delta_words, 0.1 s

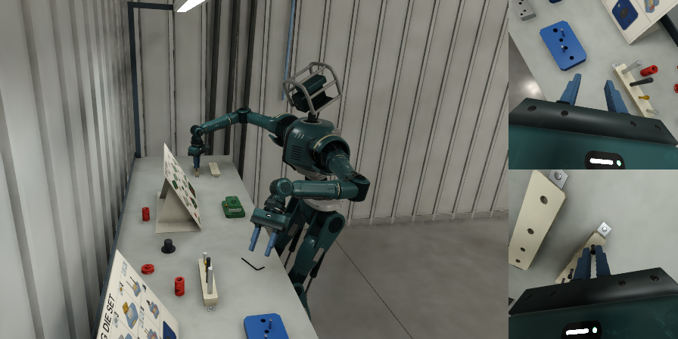R -292 763 2055, 0 100 0, -43 0 -90, 9. L 53 638 1005, -29 77 -56, -88 2 48, 44. Base. Camera 817, 2 35 94, 100 -6 0

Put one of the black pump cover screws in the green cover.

R up 6 tipaway 0 close 9 B500500500
